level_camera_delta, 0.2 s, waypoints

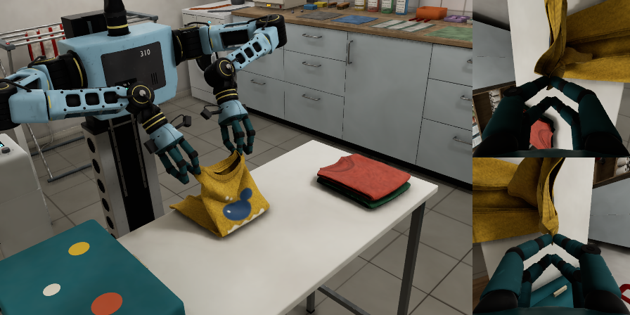R -151 533 935, 49 82 -30, 54 -56 -63, 0, tips 19 -6 130, 19 10 131, -19 5 131, -19 -4 132. L -18 532 1049, 23 81 -54, -54 56 63, 0, tips 19 5 130, 19 -10 132, -19 -4 131, -19 4 131. Base. Camera 688, -3 47 88, 100 6 0

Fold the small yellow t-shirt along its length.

R500500499500500500500t500530479i500456461m500458459r500543458 L500500499t499469477i500547458m500542460r500457459 B468500499
